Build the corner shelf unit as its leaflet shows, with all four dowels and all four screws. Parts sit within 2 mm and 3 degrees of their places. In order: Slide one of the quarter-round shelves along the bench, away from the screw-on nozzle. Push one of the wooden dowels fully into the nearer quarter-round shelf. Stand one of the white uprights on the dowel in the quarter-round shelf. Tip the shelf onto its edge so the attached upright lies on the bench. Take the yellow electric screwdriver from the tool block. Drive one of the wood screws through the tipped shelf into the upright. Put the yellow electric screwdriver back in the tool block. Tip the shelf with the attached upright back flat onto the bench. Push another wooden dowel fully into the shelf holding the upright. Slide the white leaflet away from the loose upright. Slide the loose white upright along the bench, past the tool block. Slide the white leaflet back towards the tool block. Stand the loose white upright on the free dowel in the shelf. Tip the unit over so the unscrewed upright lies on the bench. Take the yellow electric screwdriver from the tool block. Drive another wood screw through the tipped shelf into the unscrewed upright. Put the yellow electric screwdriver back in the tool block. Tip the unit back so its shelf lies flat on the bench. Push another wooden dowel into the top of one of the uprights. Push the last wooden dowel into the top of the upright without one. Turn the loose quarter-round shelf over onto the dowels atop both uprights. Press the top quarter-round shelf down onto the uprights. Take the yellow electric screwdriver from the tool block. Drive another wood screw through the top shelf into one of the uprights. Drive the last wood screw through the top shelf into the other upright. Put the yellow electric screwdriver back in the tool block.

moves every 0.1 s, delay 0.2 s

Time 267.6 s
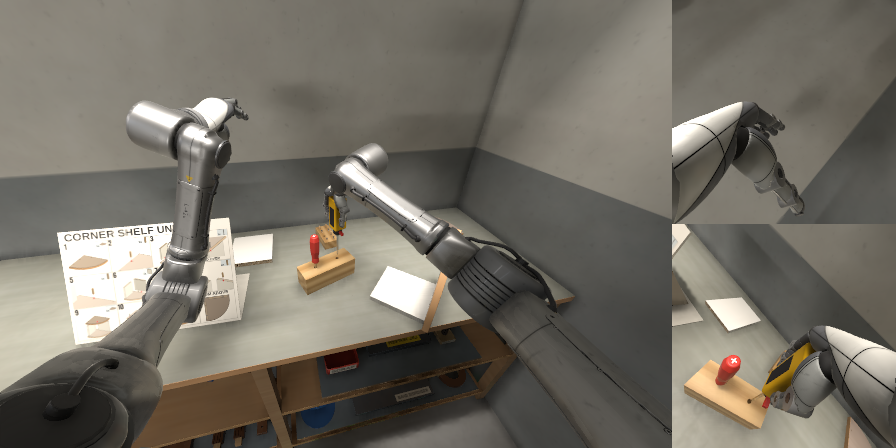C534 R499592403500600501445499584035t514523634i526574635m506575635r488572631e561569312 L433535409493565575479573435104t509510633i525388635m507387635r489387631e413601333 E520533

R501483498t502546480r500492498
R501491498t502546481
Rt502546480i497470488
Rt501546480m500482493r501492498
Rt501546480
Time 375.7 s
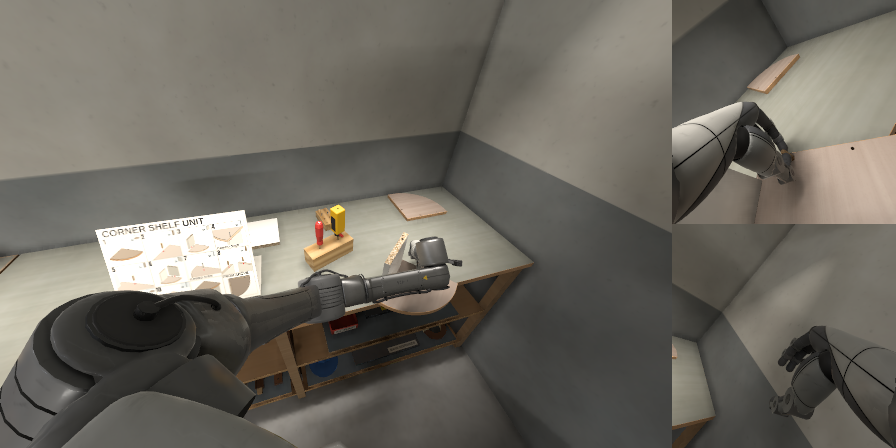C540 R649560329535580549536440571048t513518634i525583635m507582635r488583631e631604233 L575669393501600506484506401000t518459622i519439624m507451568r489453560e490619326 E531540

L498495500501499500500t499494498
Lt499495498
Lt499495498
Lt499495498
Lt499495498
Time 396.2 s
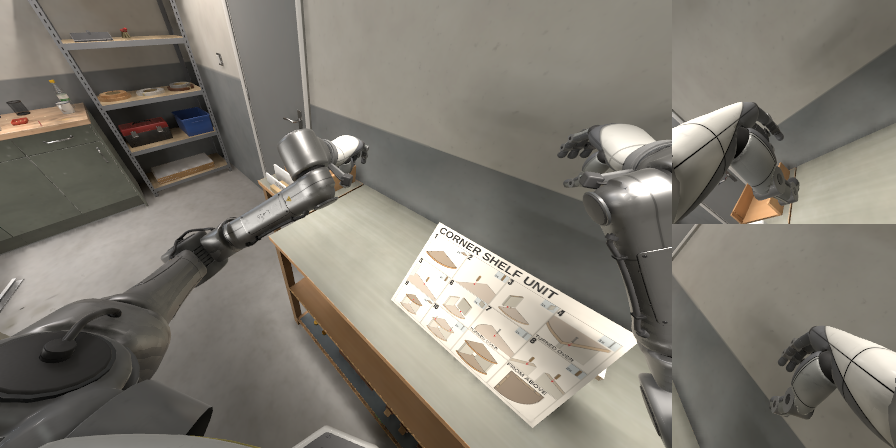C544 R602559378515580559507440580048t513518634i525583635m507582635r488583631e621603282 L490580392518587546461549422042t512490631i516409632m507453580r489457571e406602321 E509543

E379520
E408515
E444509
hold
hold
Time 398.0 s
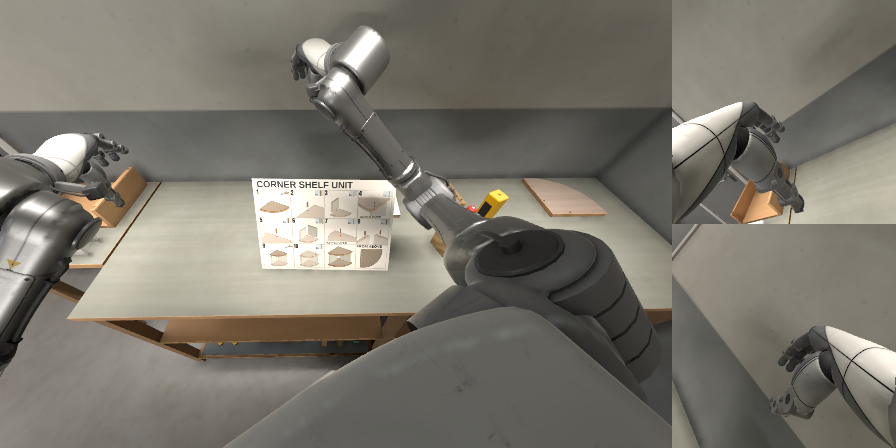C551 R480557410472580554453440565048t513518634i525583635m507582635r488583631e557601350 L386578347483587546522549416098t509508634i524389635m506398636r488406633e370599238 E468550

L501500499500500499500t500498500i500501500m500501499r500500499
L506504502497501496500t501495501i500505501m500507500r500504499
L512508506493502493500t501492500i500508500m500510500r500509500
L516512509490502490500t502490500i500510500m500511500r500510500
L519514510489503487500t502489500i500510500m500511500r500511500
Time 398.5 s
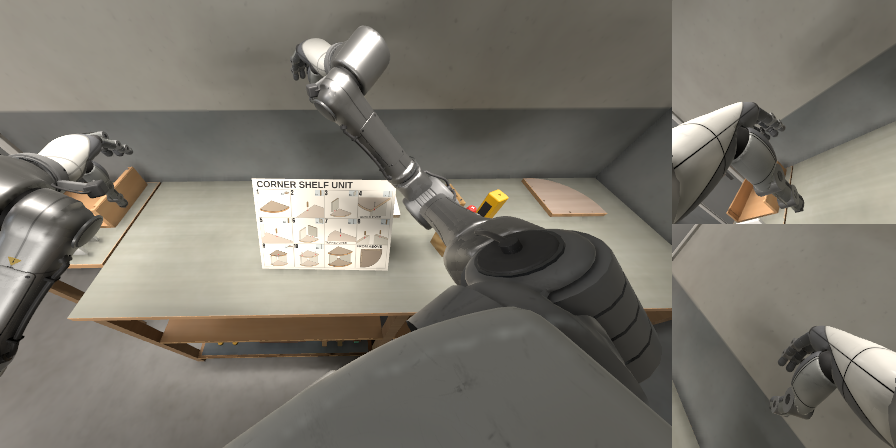C551 R480557410472580554453440565048t513518634i525583635m507582635r488583631e557601351 L388579348487589544523545414098t509506634i525391636m507393635r489393631e370599239 E468550

L520515511488503486500t502490500i500510500m500511500r500511500
L520514511488503487500t502490500i500511500m500511500r500511500
L520515511489503487500t502489500i500511500m500505500r500505500
L519516510489503487500t501496500i500505500m500505500r500505500
L519516510488503486500t501496500i500504500m500503500r500503500
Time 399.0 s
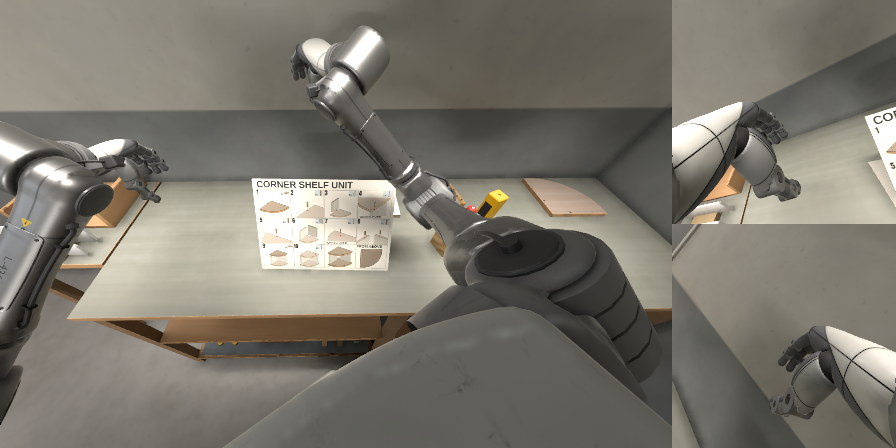C551 R480557410472580554453440565048t513518634i525583635m507582635r488583631e557601350 L398588353511597524526520406065t512490634i525408635m507410635r489410631e374597249 E468550

L519515511488502486500t500496500i500503500
L519516511489502487500t501480498i499511499m500506499
L520517511489503487500t500499500i500501500m500501500
L520517511489503487500
L519517511488503487500
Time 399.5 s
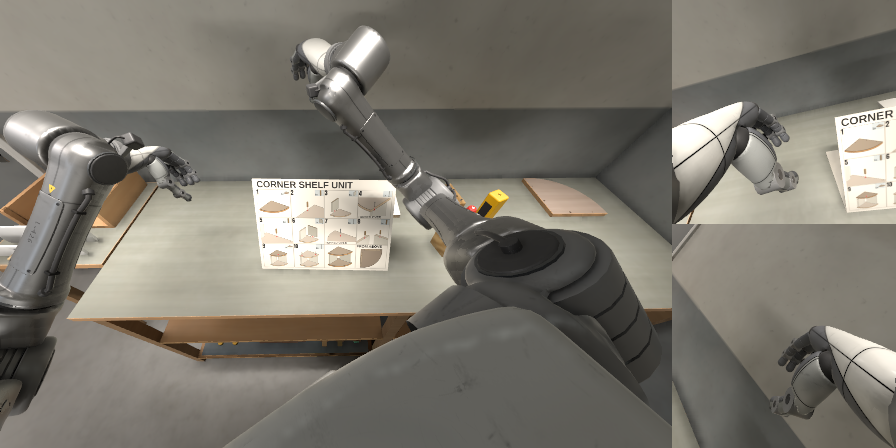C551 R480557410472580554453440565048t513518634i525583635m507582635r488583631e557601350 L411598360538592499522490403040t515474633i524419635m506416635r489413631e382596261 E468550

L519517511488503487500
L520517511489502487500
L520518510489502487500
L519519510489502487500
L519525510489502487500
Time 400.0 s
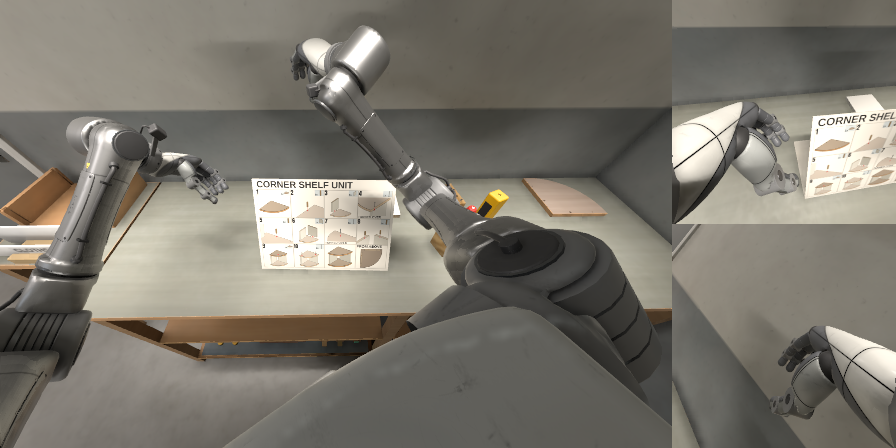C551 R480557410472580554453440565048t513518634i525583635m507582635r488583631e557601350 L423607365559577477511465407053t513484634i525414635m507415635r489413631e390595271 E468550

L518532509490502488500
L512539505494502492500
L505542502497501496500
L501534499
L500522498
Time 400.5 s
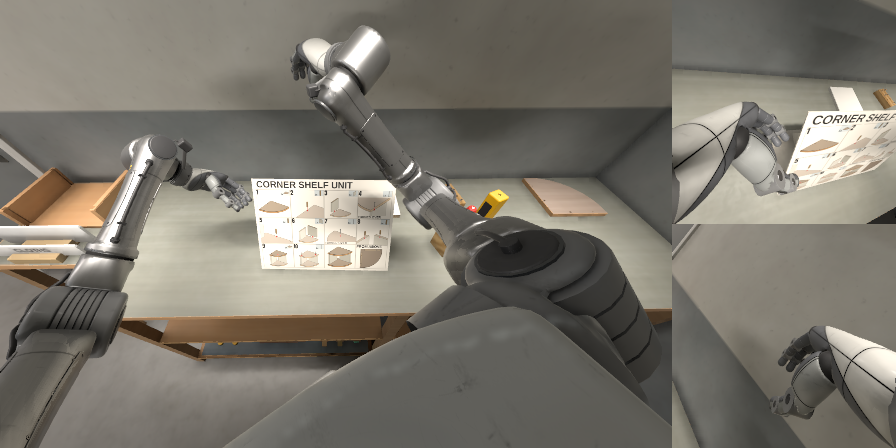C551 R480557410472580554453440565048t513518634i525583635m507582635r488583631e557601350 L430623369570561464499450413053t513484634i525414635m507415635r489413631e398595277 E468550

L500511498501499501500
hold
hold
hold
L504503496
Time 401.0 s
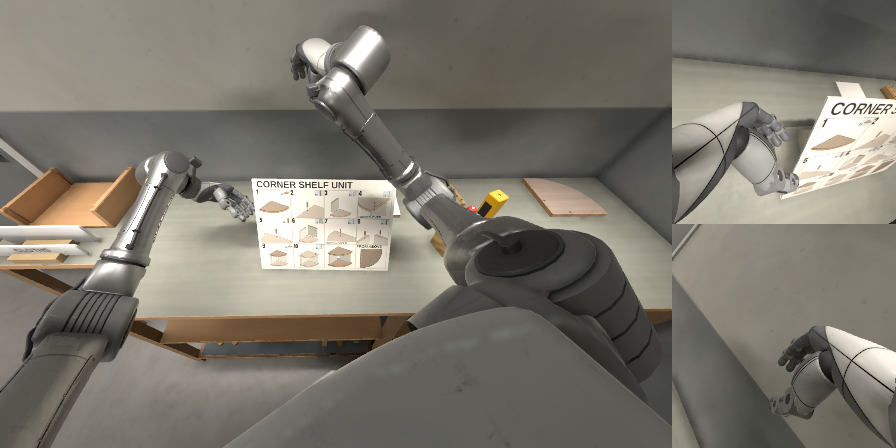C551 R480557410472580554453440565048t513518634i525583635m507582635r488583631e557601350 L431632370571561465500450413053t513484634i525414635m507415635r489413631e401598277 E468550

L510507493
L515511490
L517514488
L519516487e501512491
L519516488e497508491
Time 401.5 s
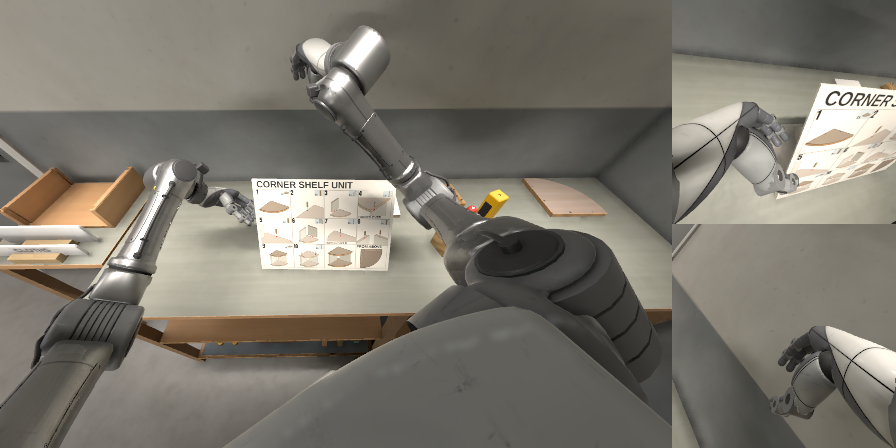C551 R480557410472580554453440565048t513518634i525583635m507582635r488583631e557601350 L435636367571561465500450413053t513484634i525414635m507415635r489413631e402602274 E468550

L515513490e498506494
L511510492
L506504495
hold
hold
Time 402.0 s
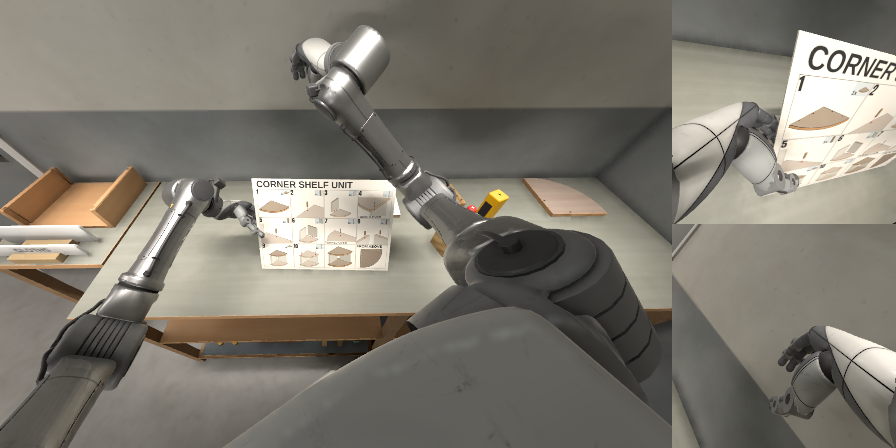C551 R480557410472580554453440565048t513518634i525583635m507582635r488583631e557601350 L444643363571561465500450413053t513484634i525414635m507415635r489413631e402608269 E468550

hold
Lt500497500i500503500m500503500r500503500
Lt501496500i500505500m500505500r500505500
Lt501496500r500505500
Lt501496500i500505500m500505500r500505500
Li500505500m500505500r500505500
Lt500497500i500505500m500505500r500505500
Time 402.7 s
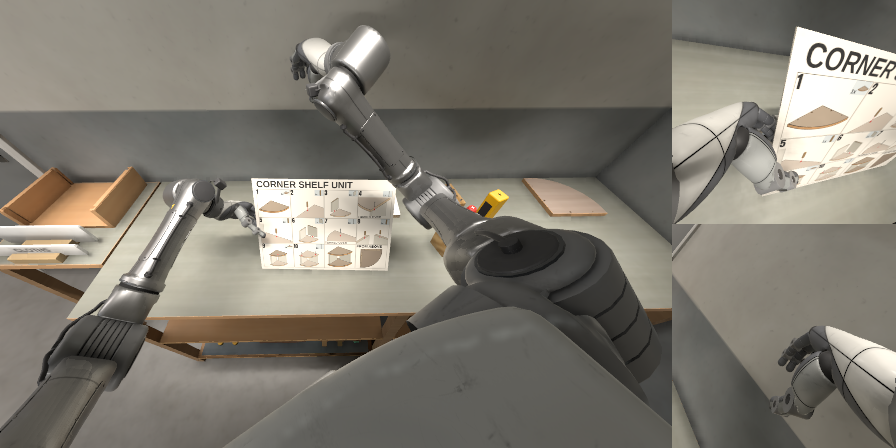C551 R480557410472580554453440565048t513518634i525583635m507582635r488583631e557601350 L444643363571561465500450413044t514480634i525419636m507419635r489418631e402608269 E468550

Lt500497500i500505500m500505500r500505500
Lt501497500i500505500m500505500r500505500
Lt501497500i500505500m500505500r500505500
Lt501496500i500505500m500505500r500505500
Li500505500m500505500r500505500
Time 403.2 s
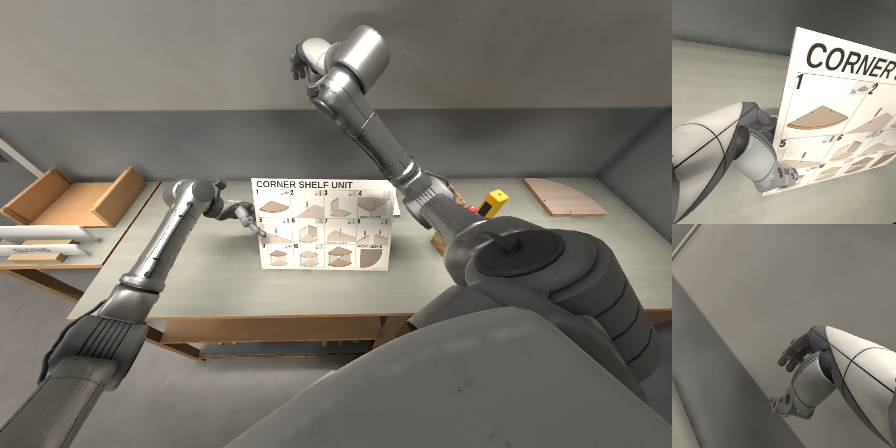C551 R480557410472580554453440565048t513518634i525583635m507582635r488583631e557601350 L444643363571561465500450413031t514475634i525428636m506428635r489427631e402608269 E468550

Lt501496500i500505500m500505500r500505500
Lt501497500i500506500m500505500r500505500
Lt501496500i500506500m500505500r500505500
Li500506500m500505500r500505500
Lt501496501i500506500m500505500r500505500
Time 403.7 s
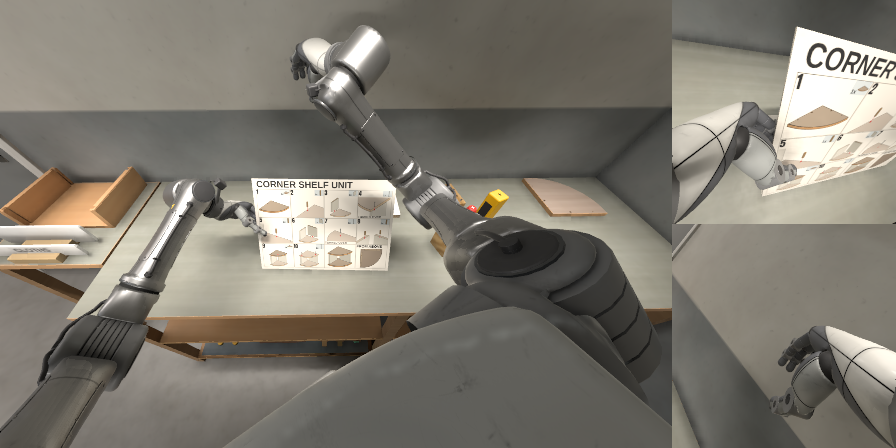C551 R480557410472580554453440565048t513518634i525583635m507582635r488583631e557601350 L444643363571561465500450413018t515470634i525436636m506436635r489434631e402608269 E468550

Lt501496501i500506500m500505500r500505500
Lt501496500i500506499m500505500r500505500
Lt501494500i500502499m500505500r500505500
Lt501494500r500504500
Lt501495500i500499500
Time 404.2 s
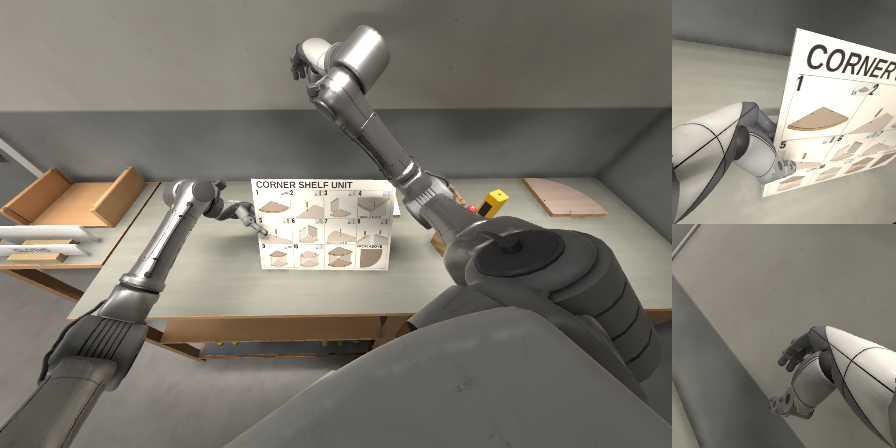C551 R480557410472580554453440565048t513518634i525583635m507582635r488583631e557601350 L444643363571561465500450413006t516465634i525443636m506442635r489441631e402608269 E468550

Lt501494500
Lt501492497i499503499m500503498r500504500
Lt501485494i498508497m500506497r500505500
Lt502479491i498511495m499508496r500505498
Lt502479492r500506497
Lt502479492i499508497r500506497
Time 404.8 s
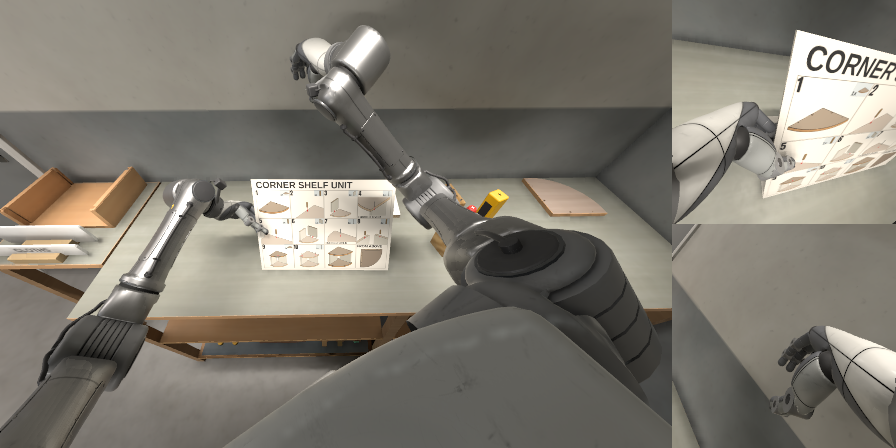C551 R480557410472580554453440565048t513518634i525583635m507582635r488583631e557601350 L444643362571561465500450413000t517460634i524445634m506445635r489445632e402608269 E468550

L495499498t502479492r500505498
L486499498t502479492
L477499498t502479492
L471499498t502479492
L469498498t501479492
L469498498t501479492
